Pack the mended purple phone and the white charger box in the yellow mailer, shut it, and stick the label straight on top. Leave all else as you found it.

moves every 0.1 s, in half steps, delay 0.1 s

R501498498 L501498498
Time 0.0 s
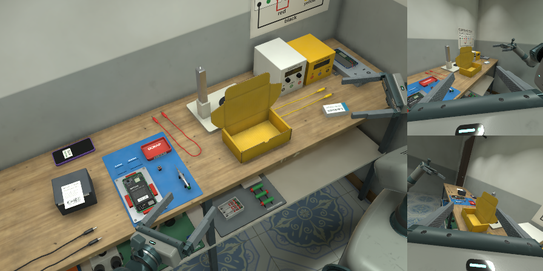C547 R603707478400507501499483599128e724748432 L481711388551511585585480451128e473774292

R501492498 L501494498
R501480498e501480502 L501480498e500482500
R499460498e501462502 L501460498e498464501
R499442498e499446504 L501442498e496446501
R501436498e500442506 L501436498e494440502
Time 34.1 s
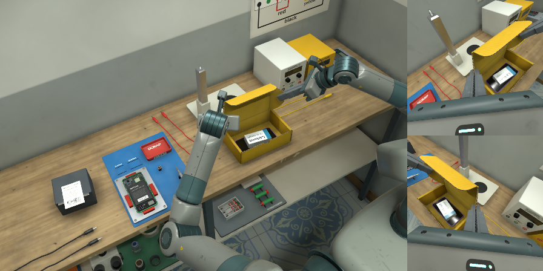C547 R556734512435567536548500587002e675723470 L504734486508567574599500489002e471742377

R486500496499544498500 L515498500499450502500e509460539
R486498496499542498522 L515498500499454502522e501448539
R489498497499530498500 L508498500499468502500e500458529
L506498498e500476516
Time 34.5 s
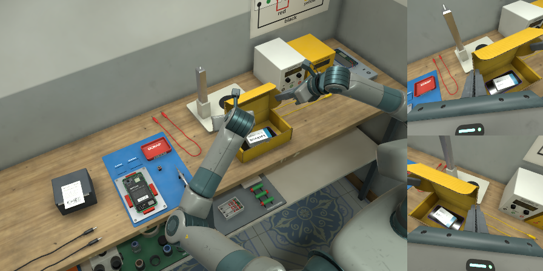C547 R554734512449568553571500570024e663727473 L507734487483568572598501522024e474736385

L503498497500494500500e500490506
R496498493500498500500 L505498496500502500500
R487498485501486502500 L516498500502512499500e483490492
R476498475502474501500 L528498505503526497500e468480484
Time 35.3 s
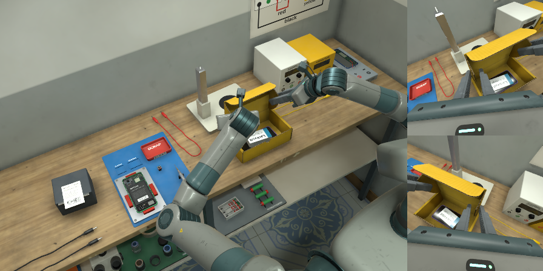C547 R550734509442567546561499579028e665726472 L512734488493567574600500509028e469732382

R493498483498448501500 L516498498500554500500
R500498485500448500509 L509498489502552499510
R517500493504450499500 L490498480503548503500
R533500505510452499505 L472500475504546507505
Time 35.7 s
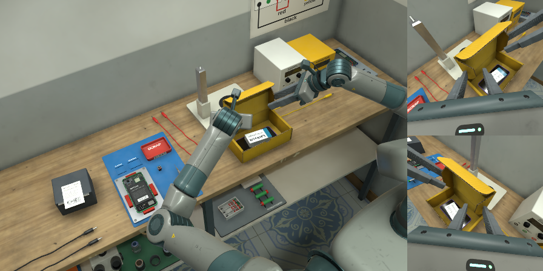C547 R549734507430567524532500595046e672723471 L515734488518567572597501475046e461729376

R544502515516454498500 L461502472506544513500
R545500521518456497504 L455502471506544515504
R542498525518458497500 L454500476506544515500
R539496528518458497500 L451496481508544514500
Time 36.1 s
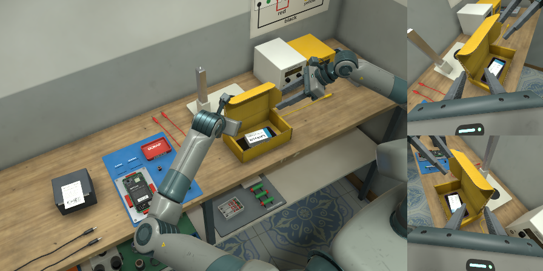C547 R555735509426567512509493599055e677721470 L509735484529567568589507455055e455728370

R533494530518456499500 L453494486510544514500
R531494531518456499500 L453494488511542516500
R523492529519456501500 L459492495511542516500
R514492529519458501500 L465492502511542516500
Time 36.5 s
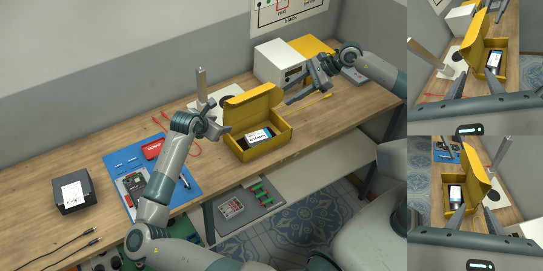C547 R561734514426567500484483597055e678719470 L502734482540567563574517435055e451724365

R508494527519458503500 L469492507513542515500
R504494528519458503500 L474494510513542515500
R494494523519458503500 L480494516515542515500
R483492521519458503500 L490494524515542515500
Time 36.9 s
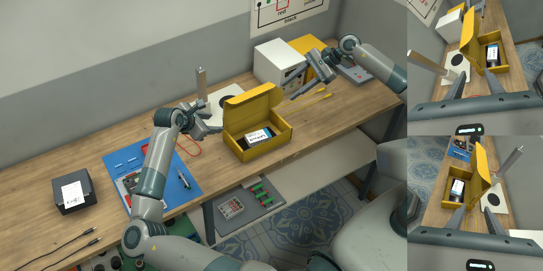C547 R563733519426566489462472588055e672718473 L496733483549567556554528420055e450721367

R472494518519460503500 L496494530515542515500
R472492518519462503500 L499494532514540513500
R478494510515472502500 L500494523509528510500
hold
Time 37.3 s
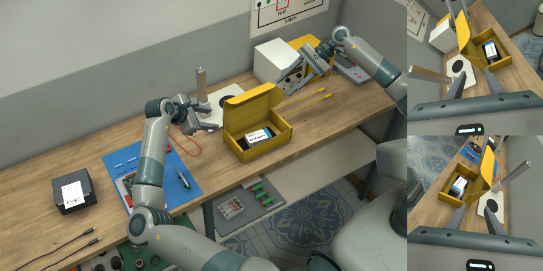C547 R559733523429567478443463573055e661716477 L495733488557567549531538413055e454717374

hold
hold
hold
hold
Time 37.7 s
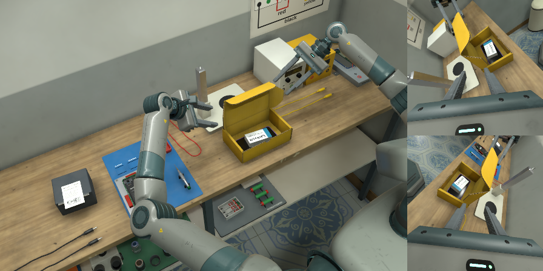C547 R558732524430567476438460567055e657715478 L495732489558567546524540412055e456715377

R472490483515464508504 L526492509515534508504
R448484469529434513500 L549484519528562517500
R438484457529434513500 L564484519528562517500
R450490456 L558490513
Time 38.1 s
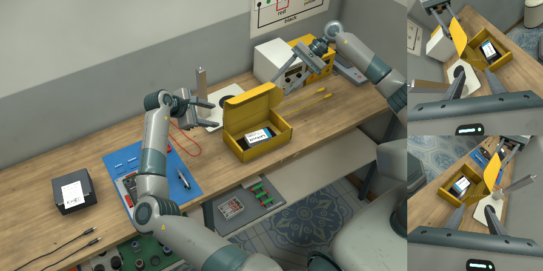C547 R555731522432566470430453555059e651714479 L498731491562567542510546412059e459714381

R463494458 L550496507
R469494463502498501495 L545494506502504501495
R483500468501498502500 L534500497
R497508468501498502496 L524506483502502501491
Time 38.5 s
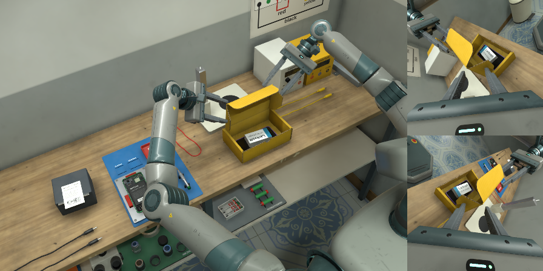C547 R547730516435567464424448538054e645714480 L507731493565567536493553415059e463712387

R511514466503496503500 L519514470504502501500
R518518462505496503496 L520518459505504503496
R522520461505496503500 L521522457505506503500
R522526461505494503497 L522526459505506503500
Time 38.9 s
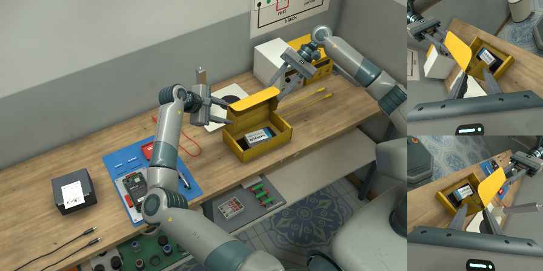C547 R548733511435567464424446536047e649717479 L511733490565567537491554416047e462715384

R520530461505494503500 L520532461505506503500
R519534464505494503500 L519534464505506503500
R517536466505494503500 L516536467505506503500
R517536472505494503500 L512536470504506501500
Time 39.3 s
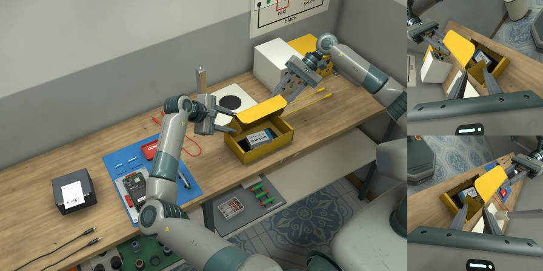C547 R552738504435567464424443532044e657723476 L514738483564567537487556418047e459722378

R517532481505494503500 L505532474504506501500
R518528489 L498528478
R513518494 L494516485
hold
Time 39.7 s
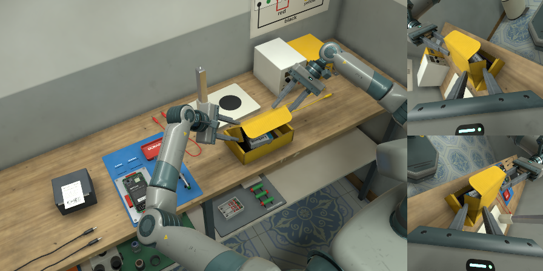C547 R555743502435567464424441528044e660725474 L515743479565567536485558420047e458725375

hold
L499498496
hold
hold
R514480498484514486506
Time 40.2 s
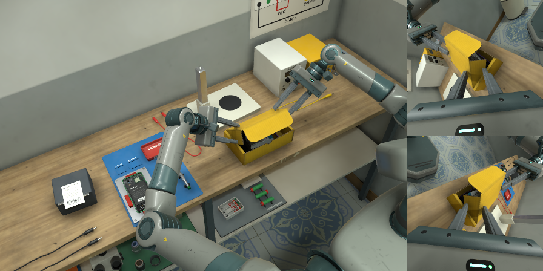C547 R556744502435567464424441528044e661726473 L515744478565567536484558420046e458726374

R527462499466530474511
R531448493450544462500
R527448486442550458506
R515450479439552455500
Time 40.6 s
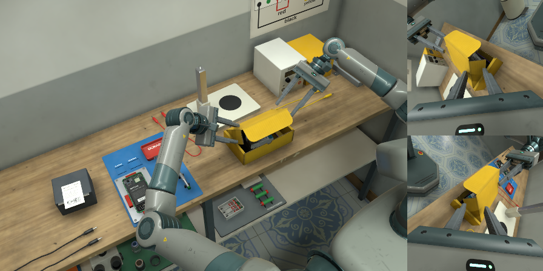C547 R559739501438568461424460551061e662722475 L515744479565567536484558420047e458726374

R508452475439554455504
R498458471440552457500
R488468466448546463500
R460484455463534473500
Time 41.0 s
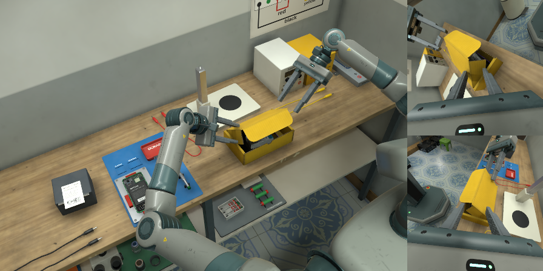C547 R561732498443569455439501579065e661716477 L515744478565567536485558420047e458726374

R432498444479522485500
R409504436
R403504436
R409504442
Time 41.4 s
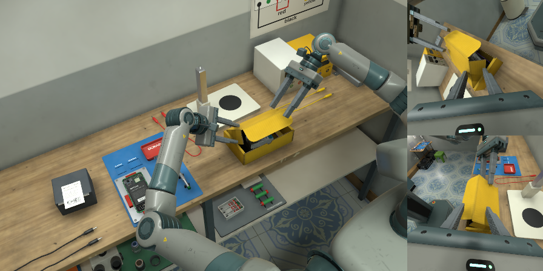C547 R550732489444568453450517585065e656716478 L515744478565567536485558420047e458726374

R424508451502500501494
R450514464515500508500
R477520477530500517493 L495498495
R496522487542500525500 L472490481502500501500e490504486
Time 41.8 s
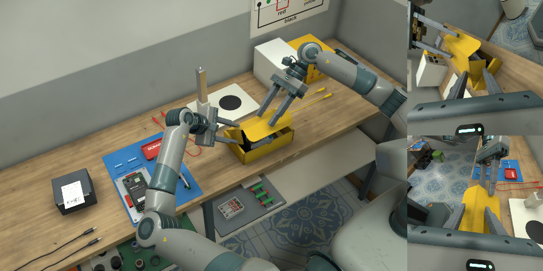C547 R538733482443569456450513586052e648718479 L515744478565567536485558420046e458726374

R504526493548500530494 L440482465503496503497
R503526495550500532500 L401482443507488504500
R501526496550500530490 L371488426512482505500
R502524493544500525490 L357498420514478506500
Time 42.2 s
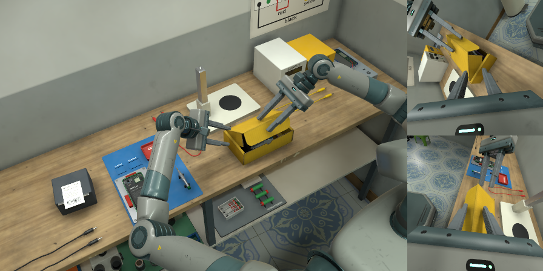C547 R538737481431568475451481585038e658723475 L504742473562567540486560421043e454726369

R506524490537500521503 L357502420514476506497
R507526490530500517500 L364504424514476506500
R507528490525500514500 L369504427514476506500
R506526492522500512500 L371504426514476506500
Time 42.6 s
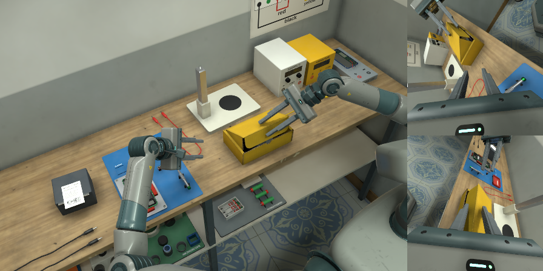C547 R538741479423563489455458578040e668728471 L481743460554565554495566425040e443728346

R506522492515500508500 L371504426512476507500
R506514492495500497500 L369504427513476509500
R506506492475500484505 L370504429513476509496
R507504490465500479500 L370504429515476508500
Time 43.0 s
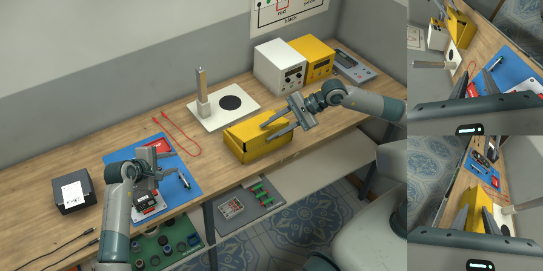C547 R539745478421561493456452576044e672731468 L459744448542562566502572430040e437729325

R508508485465500479506 L371504426514476506500
R510520483475500486500 L371502426514476506500
R510528483487500491505 L371500426514476506500
R509532487 L371500426515476508500
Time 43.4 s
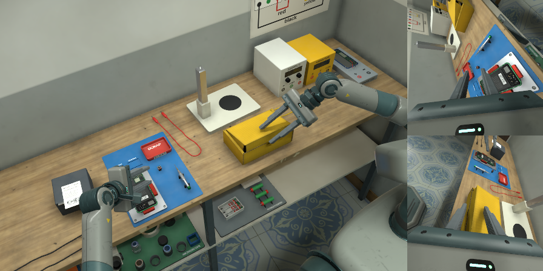C547 R540747476427566481453471583057e668729470 L437744436530558576508578437036e436727307

R508532492 L369502427515474508496
R505526495 L369502425513474509500
R503522497 L369504425513474509500
L371502424513476509500
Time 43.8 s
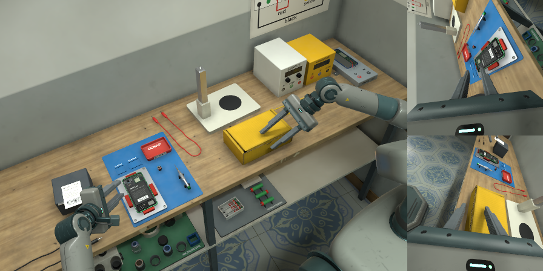C547 R541751475428567481452472583057e669731469 L415745424516552584513583445032e437724292

R502504499 L371502424514476506497
R502482499 L371500424514476506500
R504462501 L376502429514476506500
R522436512 L413500448510482506500
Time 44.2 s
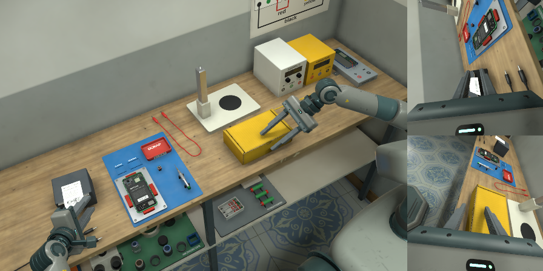C547 R541752475428567481452472583057e669731469 L393746411503546589517587454029e439723282

R544428529498500501500
R559434554493498498500
R564452573486498496500
R560468589480498495500
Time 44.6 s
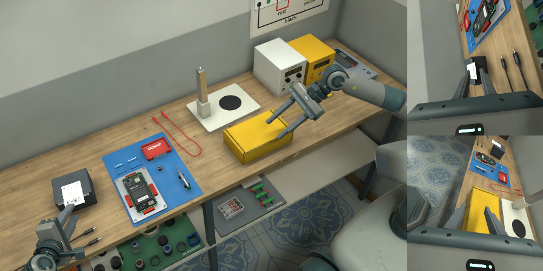C547 R548741480429567479452474584057e672726470 L385746406497543590518589458029e440723279

R558480596477500494500 L502500499
R557486600476500494500
R558488602476500494500
R558490602477500492500
